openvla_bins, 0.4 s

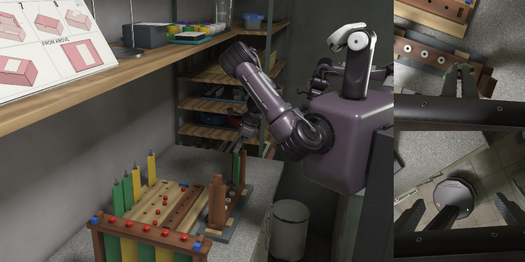R 503 -26 1679, -26 94 22, 68 1 74, 110. L 159 75 1454, -35 86 38, 11 -37 92, 6. Base. Camera 828, 0 -93 -37

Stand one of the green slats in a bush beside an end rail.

128 128 128 128 128 128 255 129 135 131 128 128 128 0 128 128 128
